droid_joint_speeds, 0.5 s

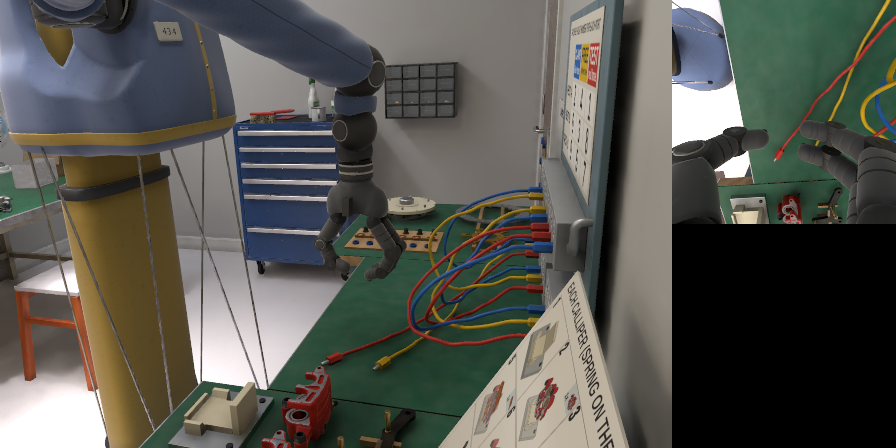R joints 92 40 -116 111 -67 -8 160, 669 -214 122, 0 -2 -100, 100 0 0, 34, tips 0 -29 159, 15 28 160, -15 28 160. Torso joints 851. Base. Camera 1048 -1068 499, -42 86 -29, 90 43 -5

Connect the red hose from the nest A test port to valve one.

[-0.17, 0.21, -0.02, -0.10, 0.15, -0.10, 0.36, 0.77, 0.000, 0.000, 0.000, 0.000, 0.000, 0.000, 0.000, 0.000, 0.000, -0.001, 0.000, 0.000, 0.002]
